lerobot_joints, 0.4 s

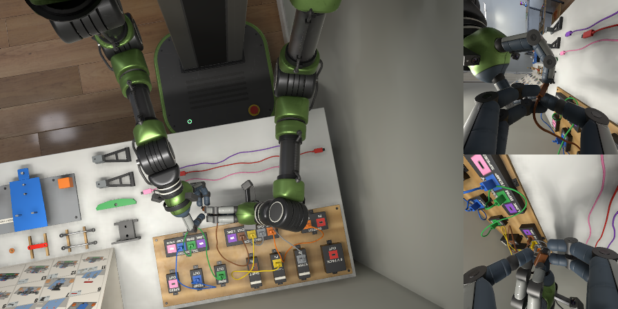R joints -10 -15 127 2 -48 -149, 499 -97 115, 38 43 -82, -92 25 -29, 20, tips 0 -19 129, 12 17 130, -12 18 131. L joints -14 15 90 35 -99 -76, 508 -92 128, -15 -96 -26, 2 26 -97, 0, tips 0 8 129, 12 -9 131, -12 3 128. Torso joints 635. Base. Camera 461 -22 1401, -7 2 -100, 17 98 0
{"right_j1.pos": -9.6, "right_j2.pos": -15.0, "right_j3.pos": 126.9, "right_j4.pos": 1.6, "right_j5.pos": -47.9, "right_j6.pos": -148.7, "right_grip.pos": 16, "right_thumb_x.pos": 0.0, "right_thumb_y.pos": -18.9, "right_thumb_z.pos": 129.3, "right_index_x.pos": 11.5, "right_index_y.pos": 17.3, "right_index_z.pos": 130.2, "right_middle_x.pos": -11.5, "right_middle_y.pos": 18.3, "right_middle_z.pos": 130.5, "left_j1.pos": -14.5, "left_j2.pos": 14.6, "left_j3.pos": 90.2, "left_j4.pos": 35.5, "left_j5.pos": -99.4, "left_j6.pos": -76.0, "left_grip.pos": 0, "left_thumb_x.pos": 0.0, "left_thumb_y.pos": 7.6, "left_thumb_z.pos": 128.7, "left_index_x.pos": 11.5, "left_index_y.pos": -8.9, "left_index_z.pos": 131.3, "left_middle_x.pos": -11.5, "left_middle_y.pos": 3.2, "left_middle_z.pos": 127.5, "t1.pos": 635.4, "forward.pos": 0.0, "left.pos": 0.0, "turn_left.pos": 0.0}

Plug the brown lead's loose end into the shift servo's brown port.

{"right_j1.pos": -9.9, "right_j2.pos": -14.9, "right_j3.pos": 126.3, "right_j4.pos": 1.3, "right_j5.pos": -47.4, "right_j6.pos": -148.3, "right_grip.pos": 10, "right_thumb_x.pos": 0.0, "right_thumb_y.pos": -14.4, "right_thumb_z.pos": 129.3, "right_index_x.pos": 11.5, "right_index_y.pos": 13.3, "right_index_z.pos": 130.2, "right_middle_x.pos": -11.5, "right_middle_y.pos": 13.8, "right_middle_z.pos": 130.5, "left_j1.pos": -14.5, "left_j2.pos": 14.5, "left_j3.pos": 90.3, "left_j4.pos": 35.5, "left_j5.pos": -99.5, "left_j6.pos": -76.0, "left_grip.pos": 0, "left_thumb_x.pos": 0.0, "left_thumb_y.pos": 0.5, "left_thumb_z.pos": 125.5, "left_index_x.pos": 11.5, "left_index_y.pos": 9.0, "left_index_z.pos": 116.4, "left_middle_x.pos": -11.5, "left_middle_y.pos": 6.7, "left_middle_z.pos": 124.4, "t1.pos": 635.4, "forward.pos": 0.0, "left.pos": 0.0, "turn_left.pos": 0.0}
